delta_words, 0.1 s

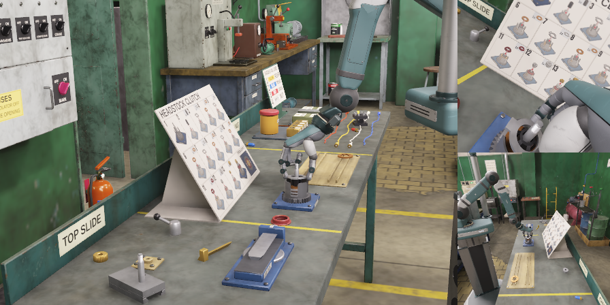R 170 469 1561, -6 97 -23, -95 1 31, 30, tips 15 15 124, 15 77 125, 7 44 67. Base. Camera 543, -1 25 97, 100 2 0

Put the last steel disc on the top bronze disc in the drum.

R down 12 tipaway 0 close 15t501507499i501493499m500500499 B500500500
